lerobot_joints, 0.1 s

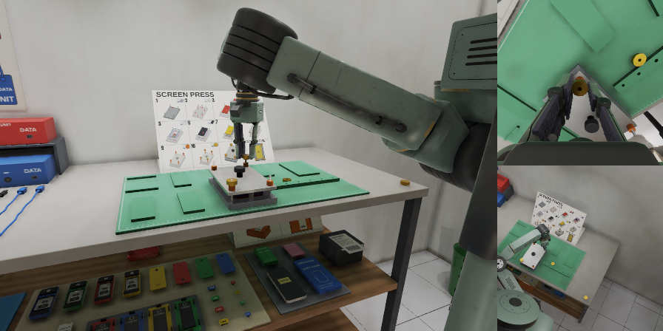R joints -73 113 88 96 67 90 -159, 700 199 96, 0 0 -100, -70 -72 0, 23. Torso joints 592. Base. Camera -40 462 284, 90 -33 -28, -34 -94 1
{"j1.pos": -73.5, "j2.pos": 112.7, "j3.pos": 87.9, "j4.pos": 95.9, "j5.pos": 67.5, "j6.pos": 89.6, "j7.pos": -158.7, "grip.pos": 20, "t1.pos": 591.7, "forward.pos": 0.0, "left.pos": 0.0, "turn_left.pos": 0.0}

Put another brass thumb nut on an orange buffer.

{"j1.pos": -73.5, "j2.pos": 111.5, "j3.pos": 87.9, "j4.pos": 96.4, "j5.pos": 68.6, "j6.pos": 89.5, "j7.pos": -159.2, "grip.pos": 12, "t1.pos": 591.3, "forward.pos": 0.1, "left.pos": 0.0, "turn_left.pos": 0.0}
